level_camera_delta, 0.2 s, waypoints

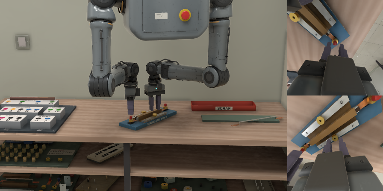R 52 636 2064, 0 100 0, 91 0 42, 26. L -67 626 1980, 0 100 0, -4 0 -100, 28. Base. Camera 713, 0 27 96, 100 1 0

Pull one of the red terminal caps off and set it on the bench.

R499523498 L500512500 B500500500
